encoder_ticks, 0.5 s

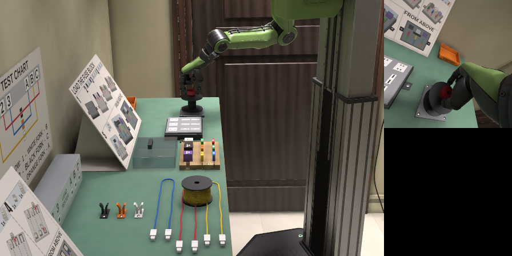R joints -24 30 121 -68 49, 352 -316 893, -1 0 -100, 87 -49 0, 17, tips 12 24 125, 19 68 125, 6 44 70, -10 41 62. Torso joints 835. Base. Camera 792 1608 1527, -21 -91 -37, -97 23 -2
1775,2387,3430,1270,2604,17,12,24,125,19,68,125,6,44,70,-10,41,62,835,0,0,2048

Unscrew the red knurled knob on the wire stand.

1775,2388,3429,1271,2604,0,0,37,124,30,57,124,6,44,70,-10,41,63,835,0,0,2048
